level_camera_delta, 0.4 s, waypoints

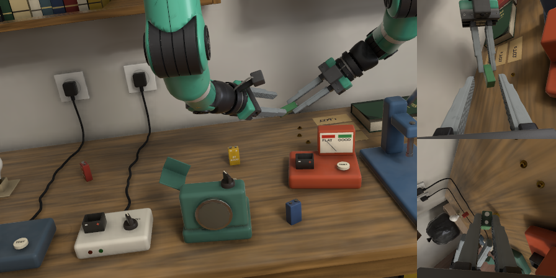R 168 412 987, -83 56 6, 43 70 -58, 16. L 117 386 946, 69 40 61, 30 61 -73, 40. Base. Camera 522, -5 44 90, 99 12 0

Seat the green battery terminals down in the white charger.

R516493501480515508484 L500500500500500500500
